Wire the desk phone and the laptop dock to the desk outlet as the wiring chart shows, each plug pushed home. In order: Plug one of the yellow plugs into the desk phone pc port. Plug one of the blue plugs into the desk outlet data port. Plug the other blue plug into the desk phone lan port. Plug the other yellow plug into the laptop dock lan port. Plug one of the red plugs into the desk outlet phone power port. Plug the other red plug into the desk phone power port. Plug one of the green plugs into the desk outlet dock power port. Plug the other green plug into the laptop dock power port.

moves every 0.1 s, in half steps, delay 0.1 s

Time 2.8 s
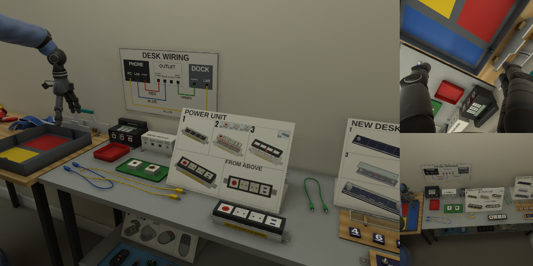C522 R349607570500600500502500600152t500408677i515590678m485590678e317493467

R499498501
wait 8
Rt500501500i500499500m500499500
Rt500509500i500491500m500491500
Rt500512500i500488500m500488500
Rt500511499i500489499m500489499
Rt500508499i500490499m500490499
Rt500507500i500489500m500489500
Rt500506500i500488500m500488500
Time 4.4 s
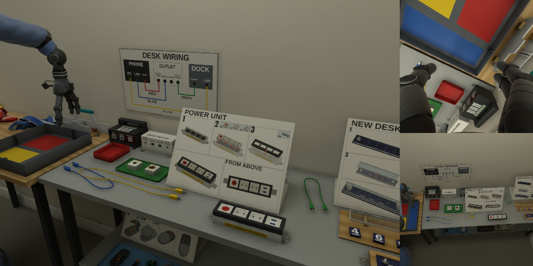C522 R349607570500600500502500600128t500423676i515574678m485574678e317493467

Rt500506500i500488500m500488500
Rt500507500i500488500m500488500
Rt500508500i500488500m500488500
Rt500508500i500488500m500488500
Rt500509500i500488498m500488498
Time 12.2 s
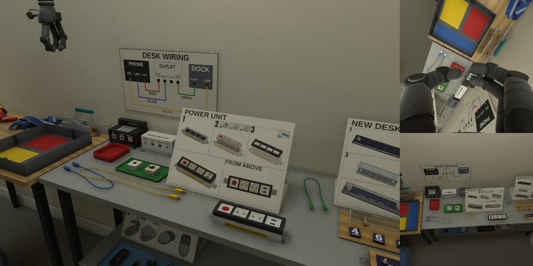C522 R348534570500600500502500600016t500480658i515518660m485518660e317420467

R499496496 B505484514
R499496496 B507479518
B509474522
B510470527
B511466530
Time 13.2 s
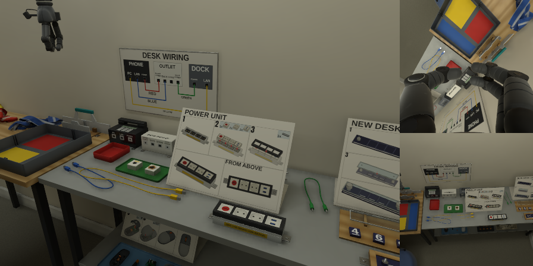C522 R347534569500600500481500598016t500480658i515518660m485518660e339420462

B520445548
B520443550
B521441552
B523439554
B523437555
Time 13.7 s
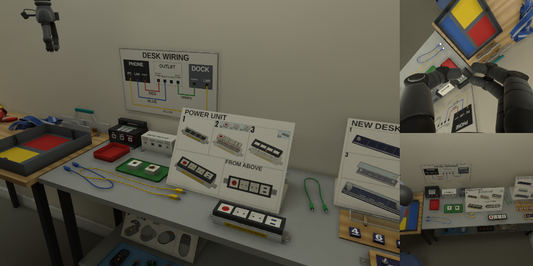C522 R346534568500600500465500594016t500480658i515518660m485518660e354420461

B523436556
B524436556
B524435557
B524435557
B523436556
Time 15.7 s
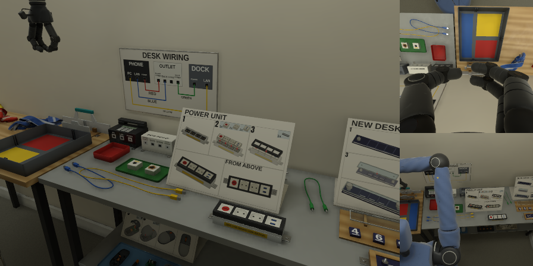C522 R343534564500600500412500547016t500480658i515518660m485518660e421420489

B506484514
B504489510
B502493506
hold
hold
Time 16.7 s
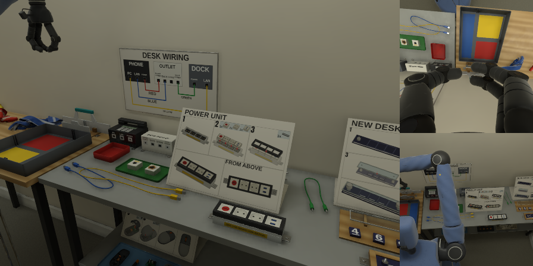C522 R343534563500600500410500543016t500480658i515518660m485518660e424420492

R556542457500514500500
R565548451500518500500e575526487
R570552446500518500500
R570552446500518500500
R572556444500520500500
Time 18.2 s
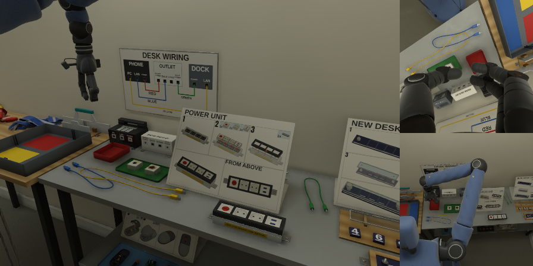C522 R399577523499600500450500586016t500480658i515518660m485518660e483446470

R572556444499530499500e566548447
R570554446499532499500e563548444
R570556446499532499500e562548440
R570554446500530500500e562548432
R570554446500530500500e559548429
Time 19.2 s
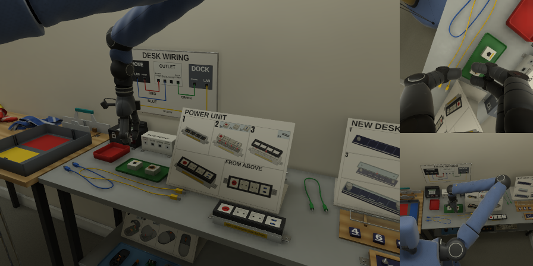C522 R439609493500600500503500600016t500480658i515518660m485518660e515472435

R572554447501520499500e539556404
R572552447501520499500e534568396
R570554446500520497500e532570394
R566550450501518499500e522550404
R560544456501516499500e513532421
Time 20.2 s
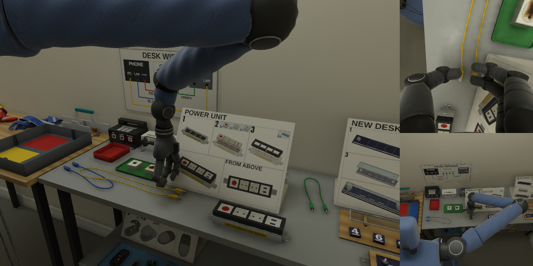C522 R473635468499600500535500594016t500480658i515518660m485518660e528498390

R503502494499502499500e503520483
R499498499e501518490
Re501508493
hold
hold
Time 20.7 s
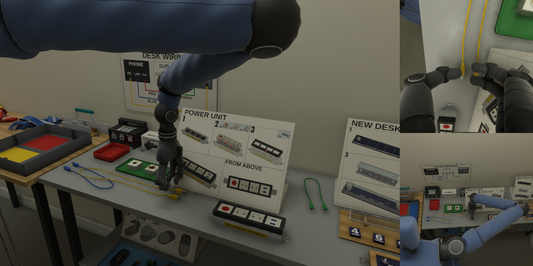C522 R476637467500600500537500593016t500480658i515518660m485518660e528501387

R503522489510506496500
R505544477520510491500
R501544473521508493500
R494528475514504494500e500514452
R488512477
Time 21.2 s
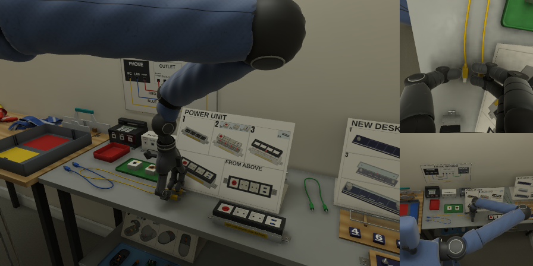C522 R477644464504599509541490591016t500480658i515518660m485518660e528506378

R484502476
R484502470499498501500
R486502469497500503500
R484502470497500503500m500501502
R486500475496500501500
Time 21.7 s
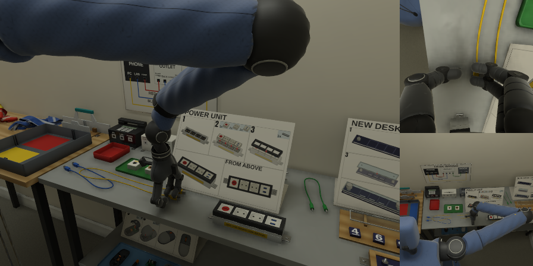C522 R474646457505599511541488590016t500480658i515518660m485518659e528506373

R490494485490500504500
R494488494483500509500
R497488500485500507500m500499499
R499492501492500503500
hold
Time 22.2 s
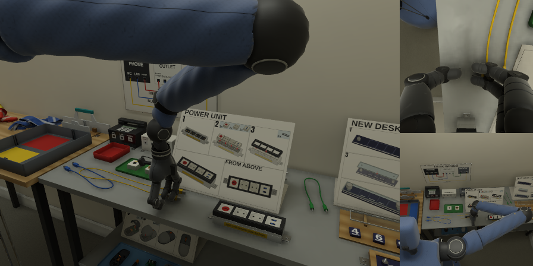C522 R472645453500600502542498591016t500480658i515518660m485519661e528506376

hold
hold
hold
hold
hold
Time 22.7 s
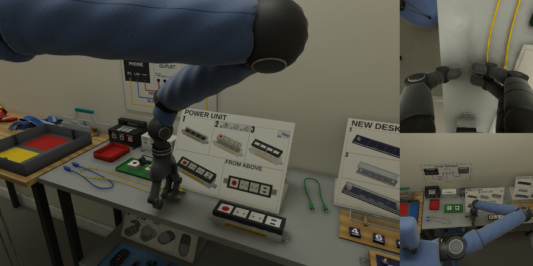C522 R472645453500600501542499591016t500480658i515518660m485519660e528506377

hold
R497496500
hold
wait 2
R496488499t500498500i500503500m500502500
R494480500t500496500i500505500m500504500e501486496
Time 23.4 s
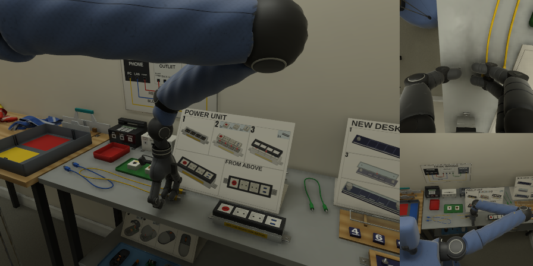C522 R472644453500600501542499591016t500480658i515518660m485519660e528506377

R493476501t500496500m500505500e500488497
R493476501t500497500i500503500
R493476501t500496500i500504500m500504500
R494476503
R493478501t500495500i500504500m500504500
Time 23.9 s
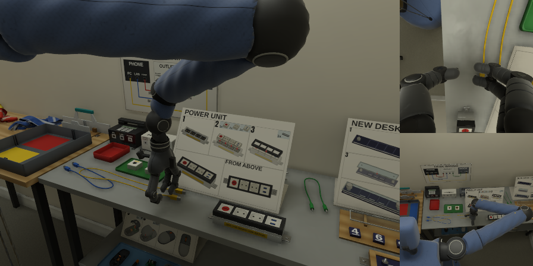C522 R471638454500600501542499591029t500474658i515525660m485525660e528503376

R493478501t500497500
R493478501t500495500i500505500m500505500
R494480500
R494486500
R497492500i500501500
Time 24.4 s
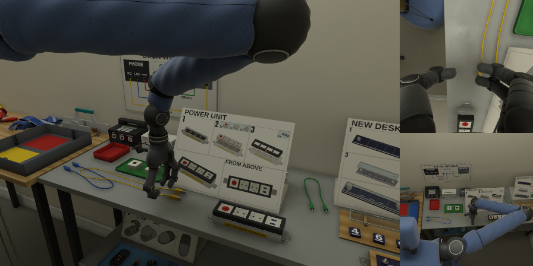C522 R470634454500600501542499591039t500468658i515530660m485530660e528502376

R497496500
hold
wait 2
R499502499t500502500i500499500m500499500
R501508499t500505499i500497499m500497499
R501510499t500502500i500499500m500499500
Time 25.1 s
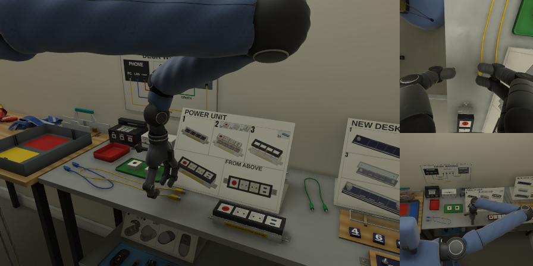C522 R470634454500600501542499591040t500468658i515531660m485530660e528501376

R501508499t500504499i500497499m500497499
R500506497t500501501i500497501m500497501
R500506497499500499500t500503501i500496501m500496501
R499506499t500503501i500496501m500496501
R499508499t500503500i500495500m500495500
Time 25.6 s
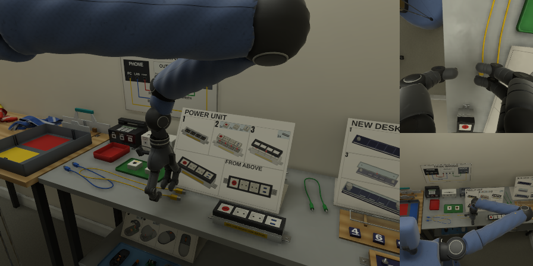C522 R471637454500600500542500591032t500472658i515527660m485527660e528503376

R500508497t500503500i500495500m500495500
R501508499t500503500i500495500m500495500
R500504500t500503500i500496500m500496500
R500500500t500503500
Rt500500499m500498499e501492496
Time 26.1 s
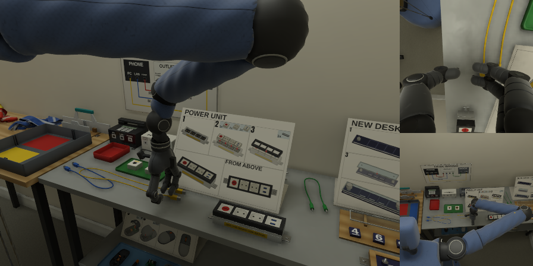C522 R472640454500600500542500591020t500477659i515520660m485520660e528504377

R497498500t500504497i500496498m500496498
Rt500500499i500499499m500499499
R497498497499500501500t500503499i500497499m500498499
Rt500500502i500502501m500502501
hold
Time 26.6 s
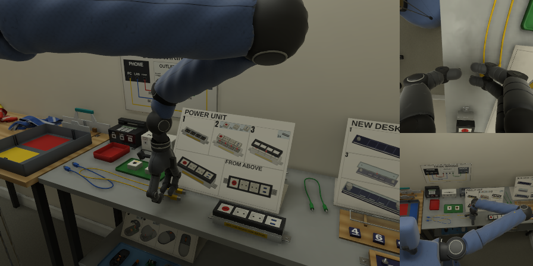C522 R472640454500600500542500591015t500479657i515517659m485517659e528503378

R497496503
R504496516
R512498531
R514498537
R513498535501502499500
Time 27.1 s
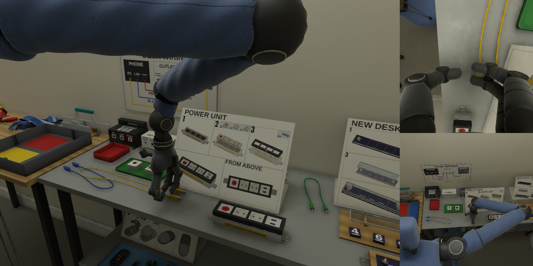C522 R473640457500600499542501591016t500480659i515518660m485518660e528503380

R510496527
R507496521
R504496513
R500498506
R499498501
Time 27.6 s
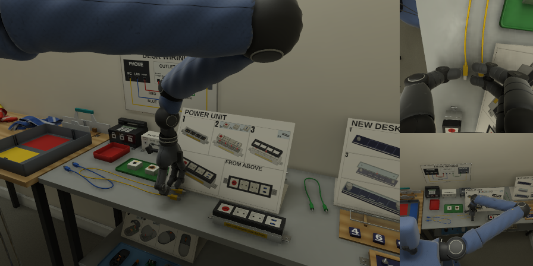C522 R477640464500600500542500591016t500480659i515519660m485518660e528502385

hold
hold
hold
R499516496511498494500
R500532492520498491500
R499532490518498493500
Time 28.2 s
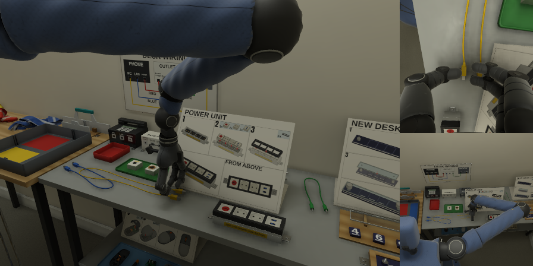C522 R477641465502600503542497591016t500480659i515519660m485518660e528503383

R497522494514498494500
R497512497508500497500
R494504494e500498486
R490498487500500500500
R488498477
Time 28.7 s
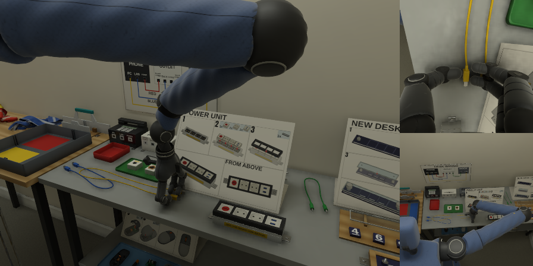C522 R477647463506599513541486590016t500480659i515519660m485518660e528506377

R487498473499500501500
R486496472497500503500
R486496472496500501500
R487498473496500501500
R486498475496500501500
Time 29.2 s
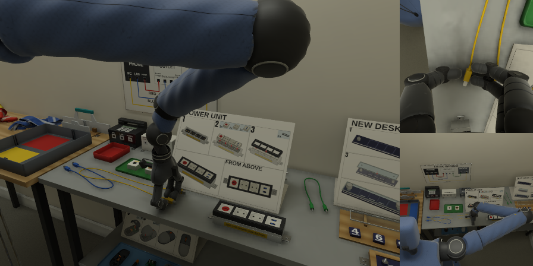C522 R474647456504599510541489591016t500480659i515519660m485518660e528507372

R486496477494500503500
R491490489490500504500
R499482501486500506500
R500484506487500504500
R500490503
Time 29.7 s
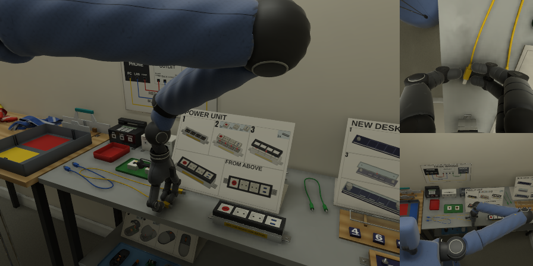C522 R472646452501600504541496591016t500480659i515519660m485518660e528506374

R499496499497500500500
hold
R497498500
hold
R497496500499500501500t500501500
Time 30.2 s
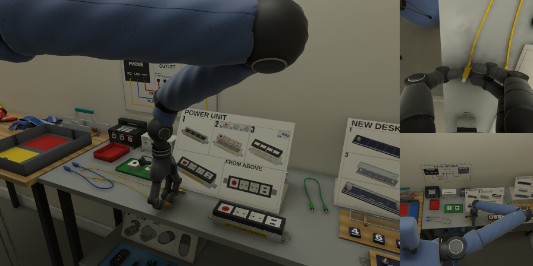C522 R472645453500600501541499591016t500480659i515519660m485518660e528506376

R499496501499506513500i500499500m500499500
R500496503497510525500i500500501m500500501
R501494501497510531500t500502499i500499500m500499500e497494460
R503494503499512530500t500502500i500498500m500498500
R500494506500510531500t500502499i500498499m500498499
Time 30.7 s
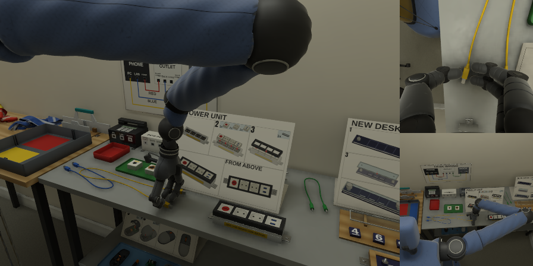C522 R472644453482598499546509588014t500481659i515518660m485518660e528505370

R500496503500510531500t500502500i500497500m500497500
R501496504502508530500t500501499i500499499m500499499
R500496503503508531500t500502500i500498500m500498500
R500496503503508531500t500501500
R501496501503506528500
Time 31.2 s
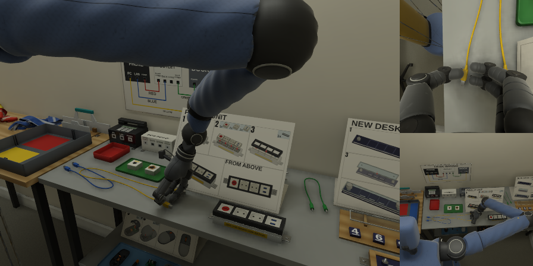C522 R472644454458591502549521585010t500483658i515516660m485515660e527506364

R500502500503504517500t500501500
R497508500t500499500
R494506497t500500501
R493500493
R493500493500502500500
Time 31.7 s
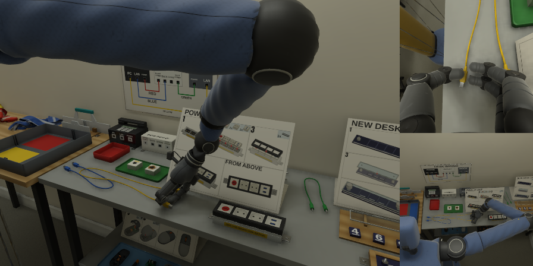C522 R472645455447585505549526583008t500484657i515515660m485514660e526507362

R493500493500504500500
R493500493499506499500
R494500492499508499500t500498502
R494502494500510497500
R494502494499510496500t500498502
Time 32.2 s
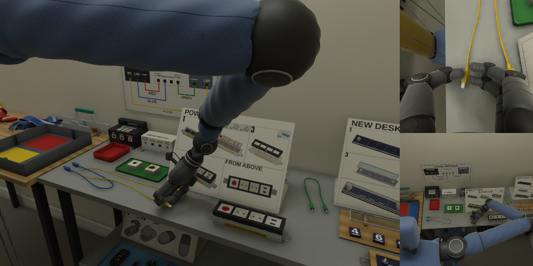C522 R471645454447585506552526581007t500485658i515515660m485515660e526507359

R494504494499508496500
R494504494499508493500
R494504494500506489500
R494502494503504486500m500499500
R494500494504502482500t500502500m500499501
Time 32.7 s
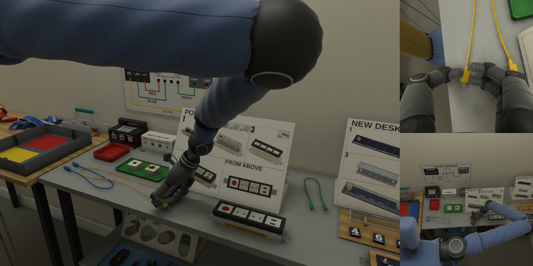C522 R471645453453588509559524577010t500482660i515515660m485515660e526507356

R493500496504498476500t500502499
R491500497504498473500t500502499
R491500497504498470500
R493500496504498470500t500502498e503496508
R493500496504500470500
